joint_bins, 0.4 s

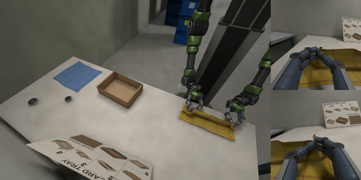R joints -28 -5 42 156 -54 -75, 452 -36 56, 99 13 -2, 13 -99 1, 0, tips 0 -9 144, 12 5 145, -12 4 145. L joints 4 -15 50 135 -62 -65, 416 179 55, 100 10 -3, 10 -100 0, 0, tips 0 8 147, 12 -3 147, -12 -3 148. Torso joints 792. Base. Camera 968 -90 693, -54 -37 -76, -56 83 -2

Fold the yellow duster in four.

123 152 72 142 87 102 0 128 128 128 128 128 128 128 128 128 125 143 92 143 102 99 1 128 128 128 128 128 128 128 128 128 128 128 128 128
